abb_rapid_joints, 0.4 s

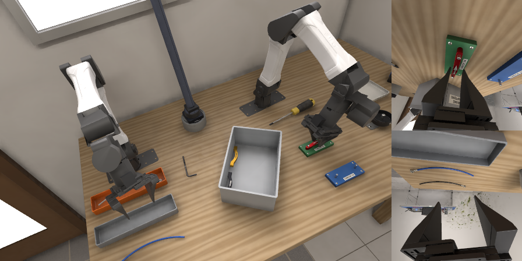R joints -2 -32 132 39 86 -15, 318 -307 132, 65 5 -75, -22 97 -12, 75. L joints -8 11 112 63 66 -103, 355 310 35, -3 -42 -91, 100 -7 0, 26. Camera 688 -218 744, -64 20 -74, 44 88 -15
T_ROB_R: MoveAbsJ [-1.5,-32.4,132.2,39.3,86.0,-15.4], vmax, fine, tool0;
T_ROB_R: g_MoveTo 75.0;
T_ROB_L: MoveAbsJ [-7.9,10.9,112.0,62.8,65.7,-103.4], vmax, fine, tool0;
T_ROB_L: g_MoveTo 26.1;

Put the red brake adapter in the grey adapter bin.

T_ROB_L: MoveAbsJ [-7.9,11.0,111.8,64.0,65.8,-103.3], vmax, fine, tool0;
T_ROB_L: g_MoveTo 0.0;
